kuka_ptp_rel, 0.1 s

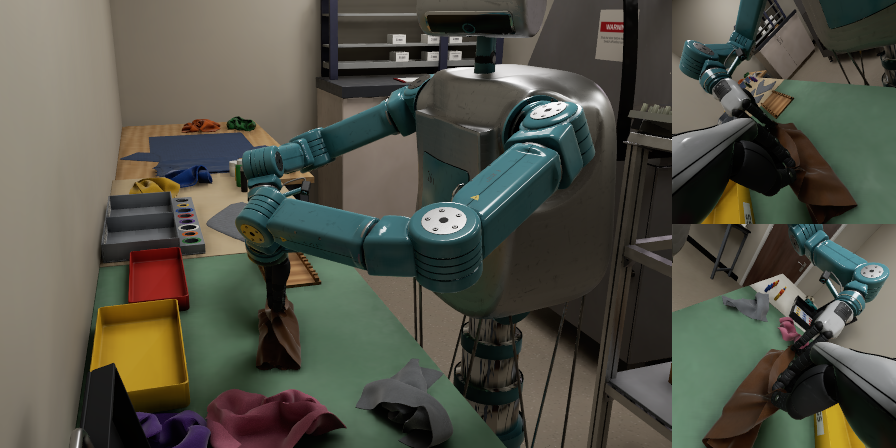R joints 65 35 -68 102 79 -61 -21, 450 -50 109, 0 3 -100, 18 98 3, 0, tips 16 42 123, 21 55 125, 4 54 124. L joints 71 33 -72 85 101 -69 -57, 472 80 108, -1 -4 -100, 18 98 -4, 0, tips 15 -42 123, 21 -55 125, 4 -54 123. Torso joints 342. Base. Camera 668 1115 589, -27 -91 -31, -96 28 0

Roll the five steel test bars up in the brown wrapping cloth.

R: PTP_REL {A1 0.02, A2 0.05, A3 -0.03, A4 0.31, A5 -0.18, A6 -0.02, A7 0.30}
L: PTP_REL {A1 -0.03, A2 0.22, A3 0.02, A4 0.41, A5 -0.04, A6 0.08, A7 0.16}
L: GRIP(0.5)
SET_base({forward -0.7, left 0.1, turn_left 0.00})
